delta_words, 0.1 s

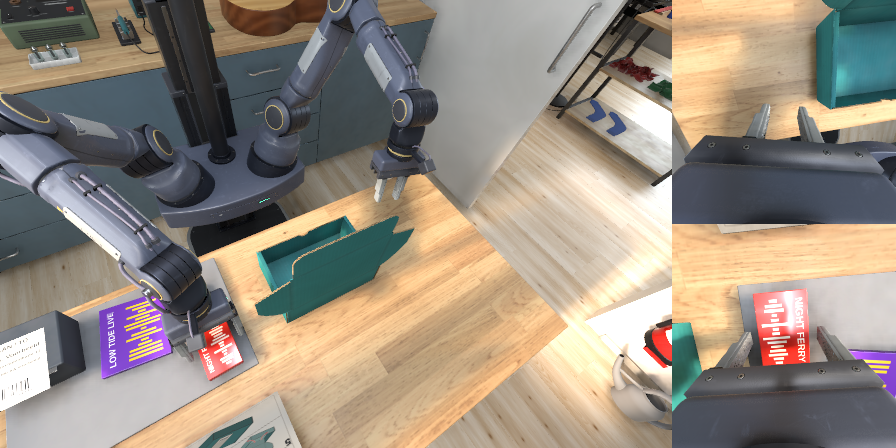R -181 686 161, 14 96 -24, -85 0 -52, 94. L 186 576 492, -2 98 -17, -95 -8 -31, 40. Base. Camera 714, 8 82 57, 99 -10 0

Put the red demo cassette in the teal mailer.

R right 0 tipaway 0 L right 0 B500500500
